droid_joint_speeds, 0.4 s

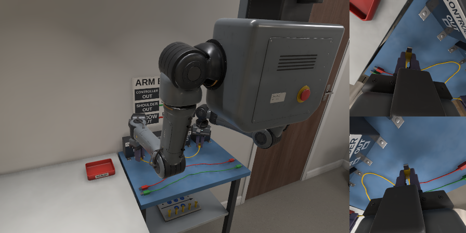R joints 9 -3 -12 84 -21 -93 66, 467 -120 66, 1 0 -100, -54 -84 0, 15. L joints 6 -1 4 88 -24 -94 51, 466 237 67, 0 0 -100, 51 -86 0, 15. Torso joints 672. Base. Camera -455 511 723, 82 -41 -40, -43 -90 5

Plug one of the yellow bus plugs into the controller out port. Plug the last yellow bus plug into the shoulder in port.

[0.30, -0.10, -0.22, -0.41, -0.33, 0.09, -0.50, 1.00, 0.16, 0.00, 0.05, -0.20, -0.42, 0.01, -0.66, 1.00, 0.000, 0.000, 0.000, 0.000]
